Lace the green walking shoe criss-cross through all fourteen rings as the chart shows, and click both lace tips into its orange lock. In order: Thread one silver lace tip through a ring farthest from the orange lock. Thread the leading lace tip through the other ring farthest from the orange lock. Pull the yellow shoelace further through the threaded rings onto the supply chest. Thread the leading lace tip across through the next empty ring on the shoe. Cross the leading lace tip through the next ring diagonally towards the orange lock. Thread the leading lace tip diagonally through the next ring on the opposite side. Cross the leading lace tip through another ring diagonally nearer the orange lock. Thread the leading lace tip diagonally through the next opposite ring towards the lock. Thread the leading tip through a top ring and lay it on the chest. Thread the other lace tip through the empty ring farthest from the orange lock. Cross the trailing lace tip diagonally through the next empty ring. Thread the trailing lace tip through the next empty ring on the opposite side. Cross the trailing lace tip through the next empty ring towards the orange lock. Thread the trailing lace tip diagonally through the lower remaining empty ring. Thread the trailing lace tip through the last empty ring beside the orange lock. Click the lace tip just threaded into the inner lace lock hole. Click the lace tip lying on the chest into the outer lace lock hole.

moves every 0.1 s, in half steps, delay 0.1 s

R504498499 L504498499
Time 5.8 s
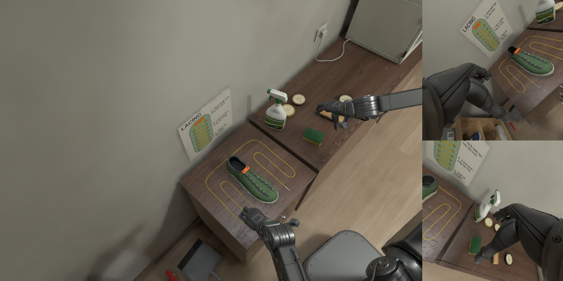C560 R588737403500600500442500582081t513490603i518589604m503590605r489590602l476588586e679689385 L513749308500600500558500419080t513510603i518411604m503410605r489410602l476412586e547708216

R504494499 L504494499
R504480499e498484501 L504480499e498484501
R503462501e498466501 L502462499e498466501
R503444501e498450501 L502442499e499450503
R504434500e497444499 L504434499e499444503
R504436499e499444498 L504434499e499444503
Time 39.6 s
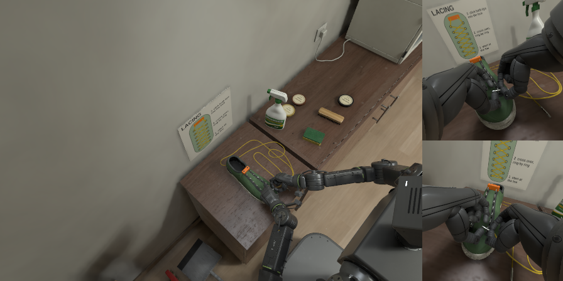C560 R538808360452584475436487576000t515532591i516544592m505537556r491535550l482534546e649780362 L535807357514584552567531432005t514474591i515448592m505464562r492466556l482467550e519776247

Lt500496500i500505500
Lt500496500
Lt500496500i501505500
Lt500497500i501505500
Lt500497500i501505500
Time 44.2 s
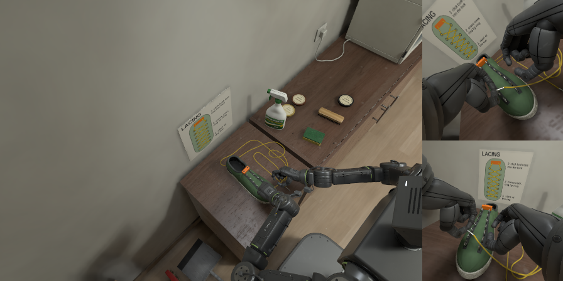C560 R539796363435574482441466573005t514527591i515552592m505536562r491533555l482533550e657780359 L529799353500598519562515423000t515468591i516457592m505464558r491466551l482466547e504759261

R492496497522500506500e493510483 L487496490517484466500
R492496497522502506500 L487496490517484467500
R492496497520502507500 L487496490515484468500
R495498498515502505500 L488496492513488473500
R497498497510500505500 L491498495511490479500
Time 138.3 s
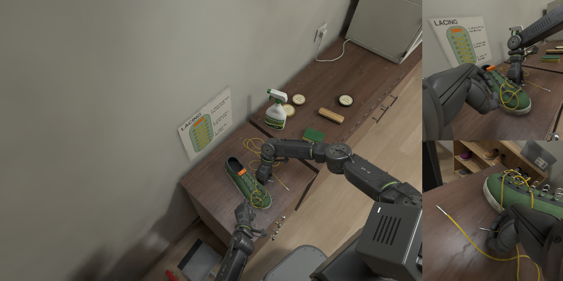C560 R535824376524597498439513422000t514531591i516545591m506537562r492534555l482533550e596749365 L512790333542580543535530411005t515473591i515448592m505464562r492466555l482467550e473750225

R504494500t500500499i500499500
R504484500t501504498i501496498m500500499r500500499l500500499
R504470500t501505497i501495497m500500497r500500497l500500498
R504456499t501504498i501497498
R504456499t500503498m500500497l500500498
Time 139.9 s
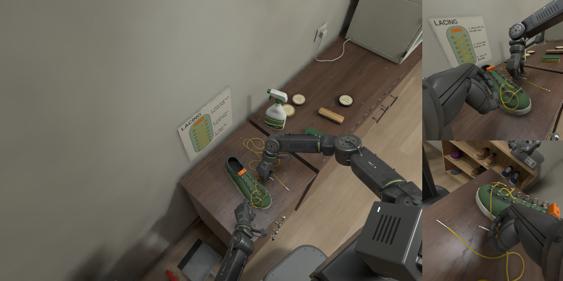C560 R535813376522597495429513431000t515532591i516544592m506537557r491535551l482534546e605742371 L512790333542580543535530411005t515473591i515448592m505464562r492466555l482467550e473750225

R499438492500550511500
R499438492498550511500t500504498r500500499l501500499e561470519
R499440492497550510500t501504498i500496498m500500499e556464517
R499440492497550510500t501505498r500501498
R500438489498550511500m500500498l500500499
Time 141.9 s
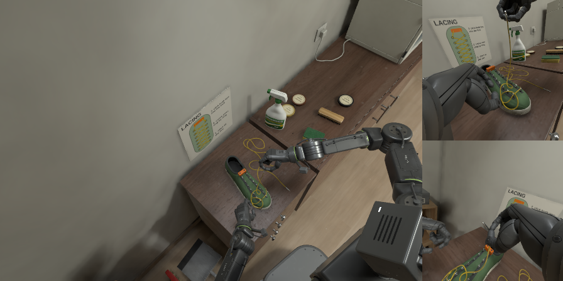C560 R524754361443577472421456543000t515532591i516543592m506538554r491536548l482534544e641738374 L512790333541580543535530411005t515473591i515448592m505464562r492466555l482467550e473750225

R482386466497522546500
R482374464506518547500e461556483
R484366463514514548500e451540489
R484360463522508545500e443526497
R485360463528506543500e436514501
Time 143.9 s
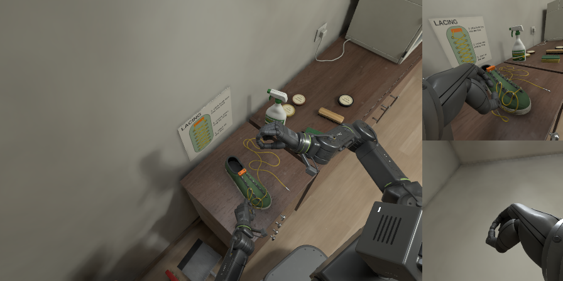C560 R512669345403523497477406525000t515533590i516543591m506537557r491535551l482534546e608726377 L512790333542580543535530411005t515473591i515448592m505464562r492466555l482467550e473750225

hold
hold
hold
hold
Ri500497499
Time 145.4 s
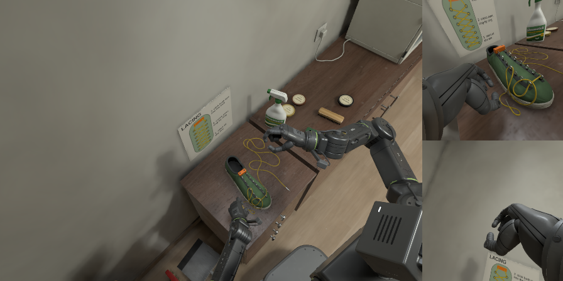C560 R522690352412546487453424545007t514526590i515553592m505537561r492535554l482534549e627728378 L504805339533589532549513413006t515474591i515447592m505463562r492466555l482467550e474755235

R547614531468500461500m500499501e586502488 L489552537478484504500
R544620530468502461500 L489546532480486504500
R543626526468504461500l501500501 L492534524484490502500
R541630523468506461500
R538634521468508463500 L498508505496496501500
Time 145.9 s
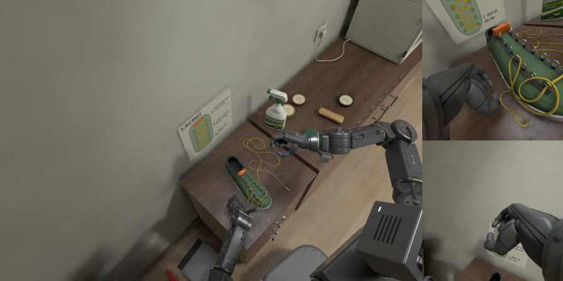C560 R532717358428564473436454561006t514526590i515553592m505536562r492534555l482533550e646731374 L501816346529594520558500418006t515474591i515447592m505463562r492466555l482467550e478760248

R537636518471510464500
R535636518472512466500
R534636517472512466500e532516483
R531622514473512470500
R526598511480510476500
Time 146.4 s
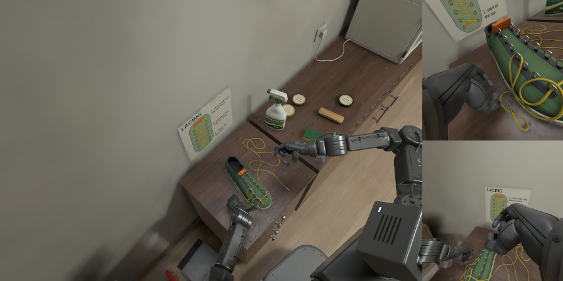C560 R539745362442572462433484572006t514526590i515553592m505536562r492534555l482533550e654735370 L500817347528594520559500419006t515474591i515447592m505463562r492466555l482467550e478760248

R519568505486506482500
R511536502
hold
hold
hold
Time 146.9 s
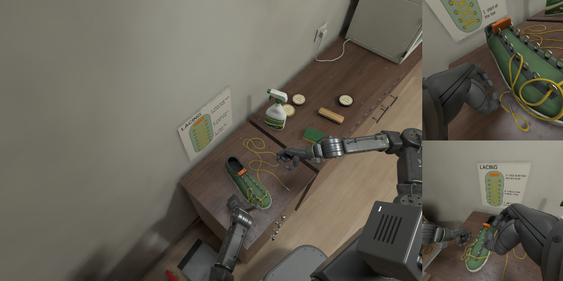C560 R542756363448574458435497576006t514526590i515553592m505536562r492534555l482533550e656736369 L500817347528594520559500419006t515474591i515447592m505463562r492466555l482467550e478760248

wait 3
R499498498 L499498498
hold
hold
L511500489503502501500t500498499i500502499
L522502479505502502500t500495498i500505498m500500498r500500498l500499498
L536504466510504505500t500498499i500502499m501500500r499500500l500499500e505510470
L546506458512504504500t500497499i500503499m500500499r500500499l500500499
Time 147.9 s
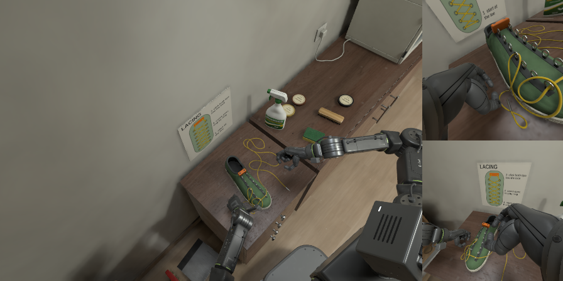C560 R542756364448574458435497576006t514526590i515553592m505536562r492534555l482533550e655736369 L502817345527594521558502419002t515471590i515450591m505464561r492466554l482467549e479761246

L555506453515504505500t500502501i500499501m500500501r500500501l500500501
L556506452515504505500
L550504457513504506500t500502501l500500501
L541502467512504504500
L527502476
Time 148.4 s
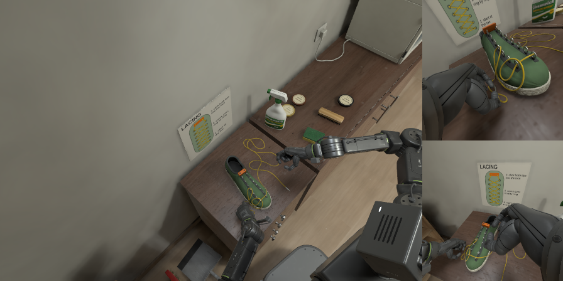C560 R542756363448574458435497576006t514526590i515553592m505536562r492534555l482533550e655736369 L512818337524592529555512418003t515473590i515449592m505464562r492466555l482467550e482765237

hold
hold
hold
hold
L504512500
L508522503
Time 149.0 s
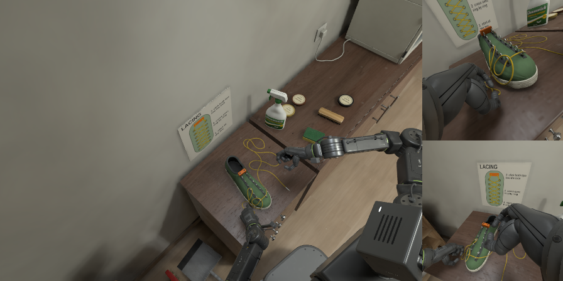C560 R542756363448574458435497576006t514526590i515553592m505536562r492534555l482533550e655736369 L514819335524592532555514417004t515473590i515449592m505464562r492466555l482467550e483766235

L508530503
L505528502
hold
L499510498
hold
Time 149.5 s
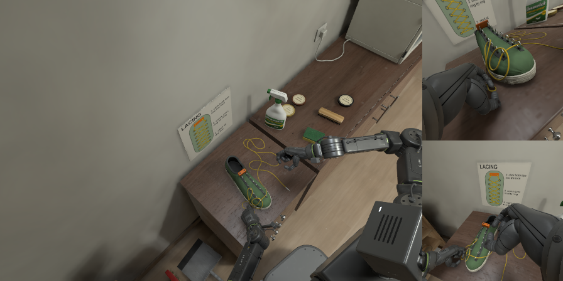C560 R542756363448574458435497576006t514526590i515553592m505536562r492534555l482533550e655736369 L515824336524592531555514417004t515473590i515449592m505464562r492466555l482467550e485769236

Lt500497500i500503500
Lt500494500i500505500
hold
Li501505500
Lt500497500i501505500
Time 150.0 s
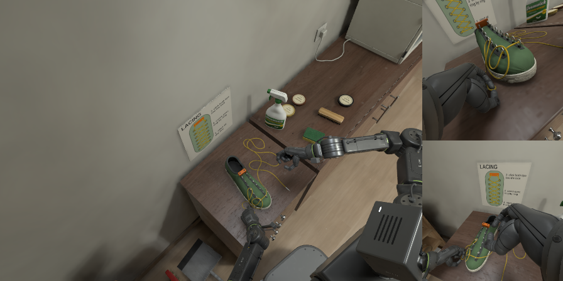C560 R542756363448574458435497576006t514526590i515553592m505536562r492534555l482533550e655736369 L515824336524592531555514417000t515468591i515453592m505464562r492466555l482467550e485769236

Lt500497500i501505499
Lt500496500i501505499
Lt500495499i501505498
Lt500499499i500502499
Lt500496497i500505497m500500499r500500499l500500499
L502498499m500500498r500500498l500500498
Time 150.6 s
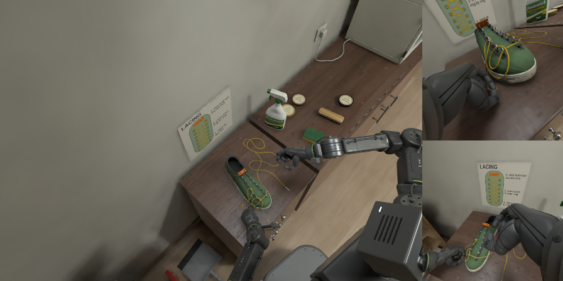C560 R542756363448574458435497576006t514526590i515553592m505536562r492534555l482533550e655736369 L515824335524592531555514417000t515467592i516456593m505464562r492466555l482467550e485769236

L501488497m500500497e491492506
L501474497r500500498l501500498
L496456495m500500498r500500498
L493440494m500500498l500499498
L490430491r500499498
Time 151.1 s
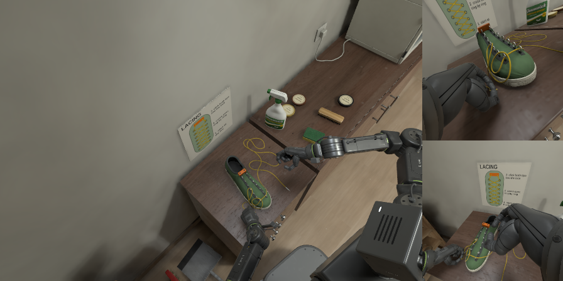C560 R542756363448574458435497576006t514526590i515553592m505536562r492534555l482533550e655736369 L515818335524592531555514417000t515467591i516457592m505463558r492466552l482467547e483766236

L490426491
L492434490
L493444492
L496462495t500495497m500500499
hold
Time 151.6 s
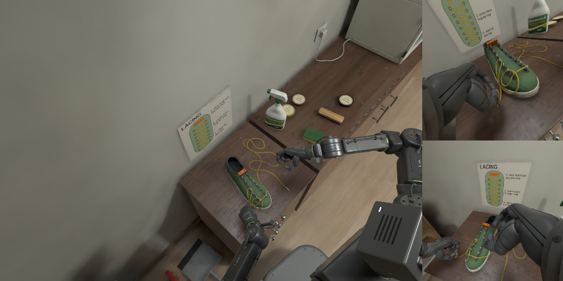C560 R542756363448574458435497576006t514526590i515553592m505536562r492534555l482533550e655736369 L513807334524592532555514417000t515467591i516457592m505463557r492465551l482466546e479762234

Li501505497r500500499
Ll500500499
Lm500499499
hold
Lt501494497
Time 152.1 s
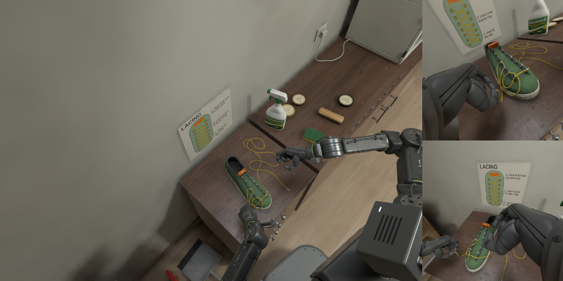C560 R542756363448574458435497576006t514526590i515553592m505536562r492534555l482533550e655736369 L513805334524592531555514417000t514467591i516457592m505463556r492465550l482466545e478761234

Lm500500499r499499499
hold
hold
Ll501500499
hold
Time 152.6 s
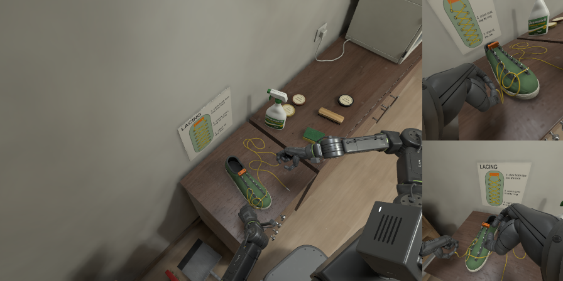C560 R542756363448574458435497576006t514526590i515553592m505536562r492534555l482533550e655736369 L513805334524592531555514417000t515467591i516457592m505463555r491465549l482466545e478761234

Lm500500499r500500499
hold
hold
hold
hold
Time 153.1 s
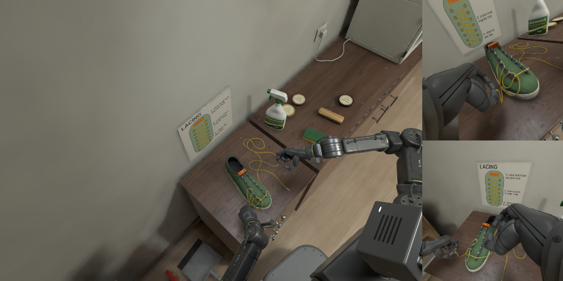C560 R542756363448574458435497576006t514526590i515553592m505536562r492534555l482533550e655736369 L513805334524592531555514417000t515467591i516457592m506463554r491465548l482466544e478761234

hold
hold
L500480504501500502500
L498458511503498503500e489488515
L498422522506498504500e482480526
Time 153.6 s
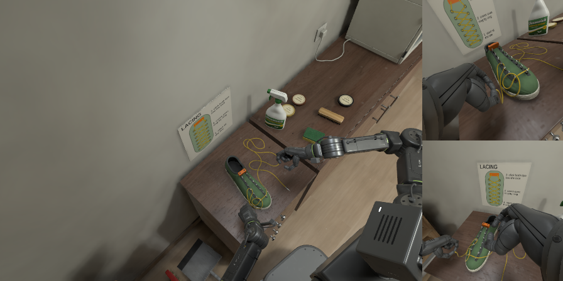C560 R542756363448574458435496576006t514526590i515553592m505536562r492534555l482533550e655736369 L513803335524592532555515418000t515467591i516457592m506463554r491465548l482466544e478760235

L497396531509498507500e480474536
L496374538512498508500e479470545
L494364541512498508500
L494360539512498508500
L494360534514498509500
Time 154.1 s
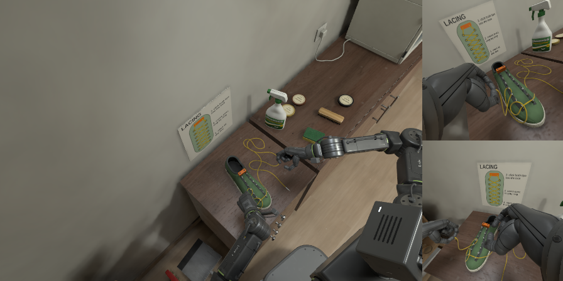C560 R542756363448574458435496576006t514526590i515553592m505536562r492534555l482533550e655736369 L511779342519590539555523420000t515467591i516457592m506463554r491465548l482466544e474754244

L493358526515498511500e480458549
L491356516517498511500e479452540
L488356503520498512500e478448526
L487356490522500513500e477446511
L484358476525500514500e472430494
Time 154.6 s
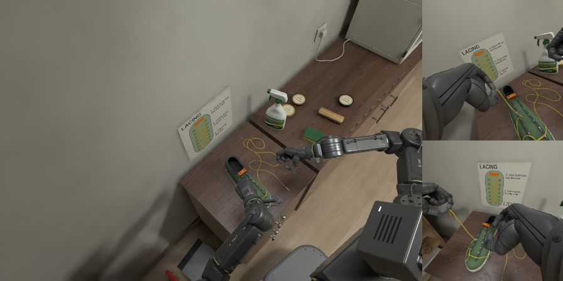C560 R542756364448574458435497576006t514526590i515553592m505536562r492534555l482533550e655736369 L509750346511586550554537424000t515467591i516457592m506463554r491465548l482466544e470745251

L483360468526502516500e469420480
L481362462526502518500e471416469
L480364459526502518500e472410455
L467368453526502516500e479418435
L464394458522502513500e490436435
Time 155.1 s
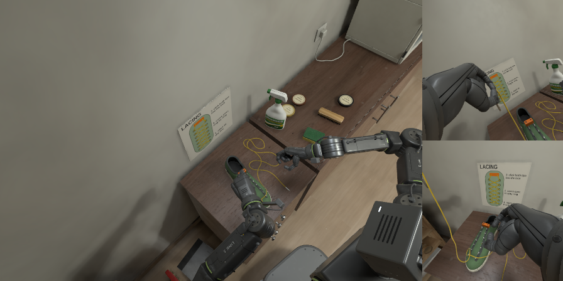C560 R542756363448574458435497576006t514526590i515553592m505536562r492534555l482533550e655736369 L504722340503577564548556432000t515467591i516457592m506463554r491465548l482466544e464728244

L473432470
hold
L496490495
hold
hold
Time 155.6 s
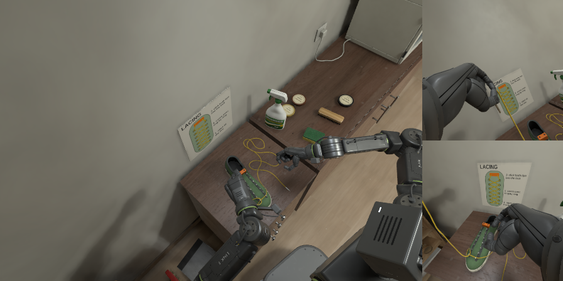C560 R542756363448574458435497576006t514526590i515553592m505536562r492534555l482533550e655736369 L500714336501573569545561435000t515467591i516457592m506463554r491465548l482466544e463723238

hold
hold
hold
hold
hold
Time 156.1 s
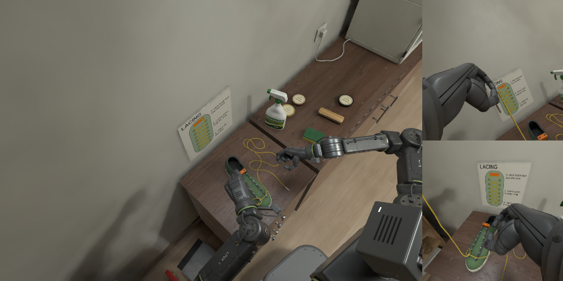C560 R542756363448574458435496576006t514526590i515553592m505536562r492534555l482533550e655736369 L500714336501573569545561435000t515467591i516457592m506463554r491465548l482466544e463723238

hold
hold
hold
hold
hold
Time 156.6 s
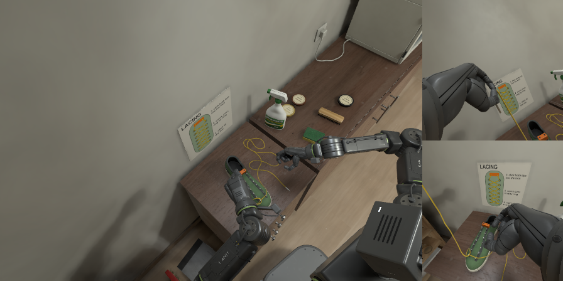C560 R542756363448574458435497576006t514526590i515553592m505536562r492534555l482533550e655736369 L500714337501573569545561435000t515467591i516457592m506463554r491465548l482466544e463723238

hold
hold
hold
hold
hold
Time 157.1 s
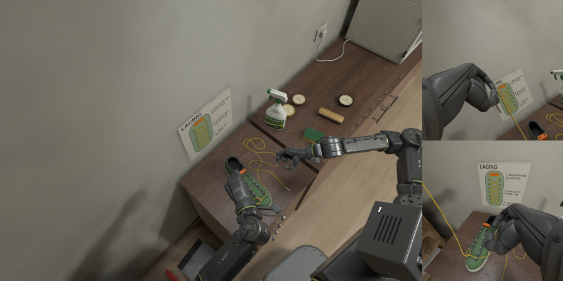C560 R542756363448574458435497576006t514526590i515553592m505536562r492534555l482533550e655736369 L500714337501573569545561435000t515467591i516457592m506463554r491465548l482466544e463723238

hold
hold
hold
hold
hold
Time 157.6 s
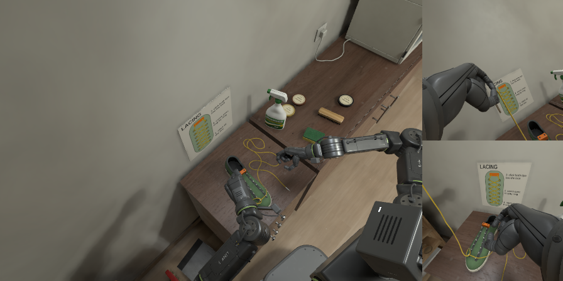C560 R542756363448574458435497576006t514526590i515553592m505536562r492534555l482533550e655736369 L500714337501573569545561435000t515467591i516457592m506463554r491465548l482466544e463723238

hold
hold
hold
hold
hold
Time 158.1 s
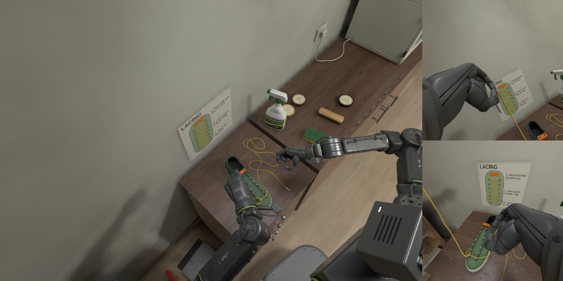C560 R542756363448574458435497576006t514526590i515553592m505536562r492534555l482533550e655736369 L500714337501573569545561435000t515467591i516457592m506463554r491465548l482466544e463723238

hold
hold
hold
hold
hold
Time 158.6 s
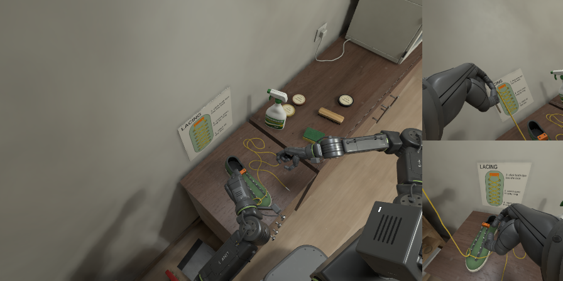C560 R542756363448574458435497576006t514526590i515553592m505536562r492534555l482533550e655736369 L500714337501573569545561435000t515467591i516457592m506463554r491465548l482466544e463723238

hold
hold
hold
hold
hold
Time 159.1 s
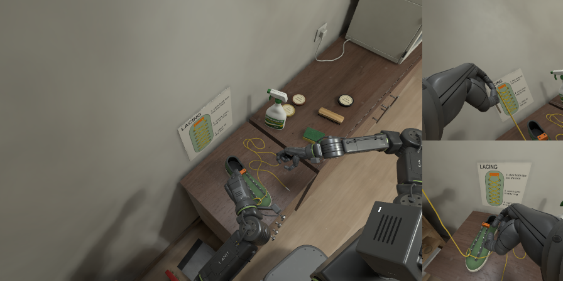C560 R542756363448574458435497576006t514526590i515553592m505536562r492534555l482533550e655736369 L500714337501573569545561435000t515467591i516457592m506463554r491465548l482466544e463723238

hold
hold
hold
hold
hold
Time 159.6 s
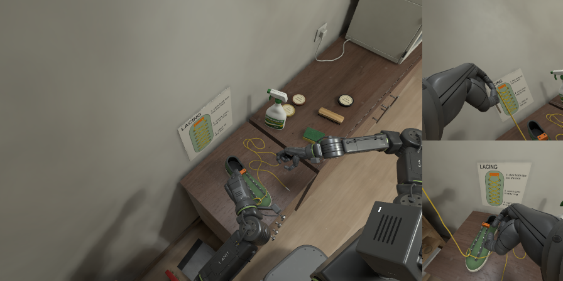C560 R542756363448574458435497576006t514526590i515553592m505536562r492534555l482533550e655736369 L500714337501573569545561435000t515467591i516457592m506463554r491465548l482466544e463723238

hold
hold
hold
hold
hold
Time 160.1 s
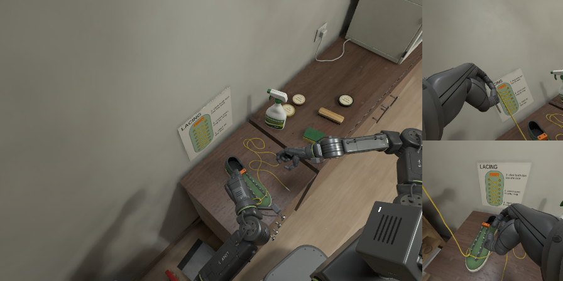C560 R542756363448574458435497576006t514526590i515553592m505536562r492534555l482533550e655736369 L500714337501573569545561435000t515467591i516457592m506463554r491465548l482466544e463723238

hold
hold
L495496515
L489492537500502500500
L476488572497504499500
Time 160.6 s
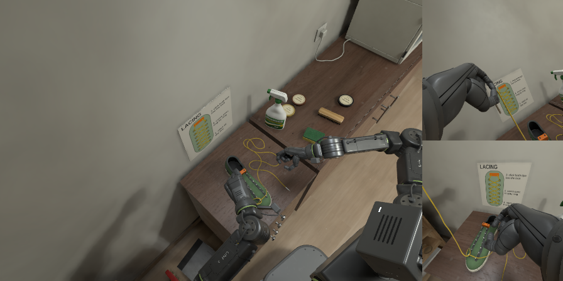C560 R542756363448575458435496576006t514526590i515553592m505536562r492534555l482533550e655736369 L500713339501573569545561435000t515467591i516457592m506463554r491465548l482466544e463724240

L468484599497506497500
L458480617497508497500e508496587
L457478626497508497500e509490589
L454474625500506500500
L454470619503504501500
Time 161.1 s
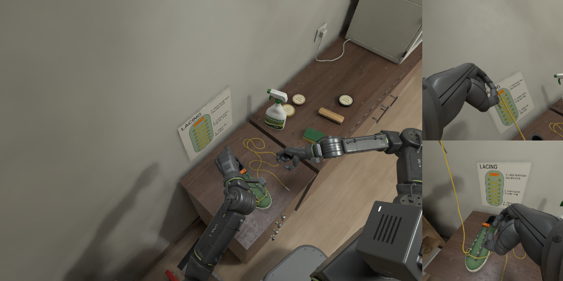C560 R542756363448575458435497576006t514526590i515553592m505536562r492534555l482533550e655736370 L492710362506575566543558431000t515467591i516457592m506463554r491465548l482466544e465723256

R501498497 L457458598507500506500
L460448574513494510500
L465444548516490513500
L471446531516486513500
L475450518516488513500
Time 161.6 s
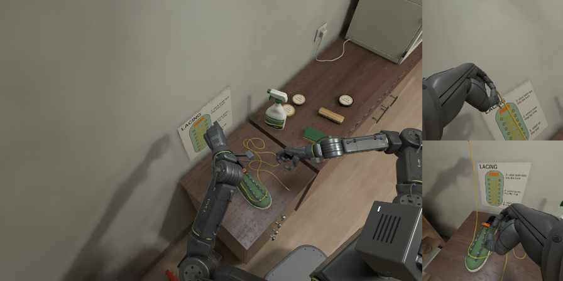C560 R542756364448574458435497576006t514526590i515553592m505536562r492534555l482533550e655736370 L485702377501571570541564435000t515467591i516457592m506463554r491465548l482466544e467720267

L481456512513488512500
L488470507
L494484502506496504500
hold
hold
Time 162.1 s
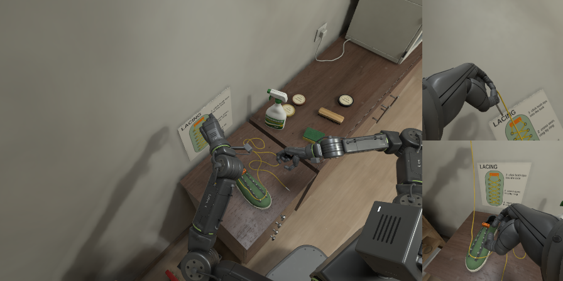C560 R542756363448574458435497576006t514526590i515553592m505536562r492534555l482533550e655736370 L481695379493566575541570442000t515467591i516457592m506463554r491465548l482466544e469718271

hold
hold
hold
hold
hold
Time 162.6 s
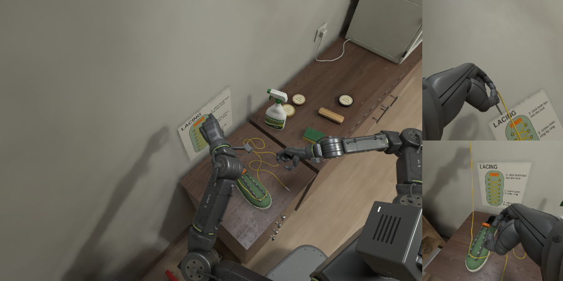C560 R542756363448574458435497576006t514526590i515553592m505536562r492534555l482533550e655736370 L481695379492566575541571442000t515467591i516457592m506463554r491465548l482466544e469719271

hold
hold
hold
hold
hold
